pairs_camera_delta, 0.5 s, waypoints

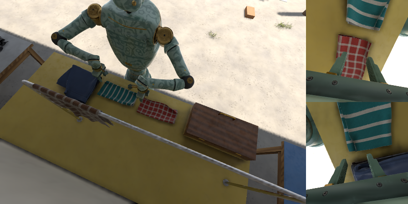R -411 -198 1127, -5 40 91, -37 84 -39, 50. L -76 -35 1028, -6 40 92, 37 -84 39, 49. Base. Camera 1073, 6 -40 -92

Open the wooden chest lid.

R: position x=-18 y=+1 z=-2 rotation rx=+0.0 ry=-0.1 rz=+0.1 | L: position x=+98 y=+17 z=-46 rotation rx=-3.9 ry=-1.7 rz=+0.3 grip=-4 | base forward=+0 left=+0 turn_left=+0.0
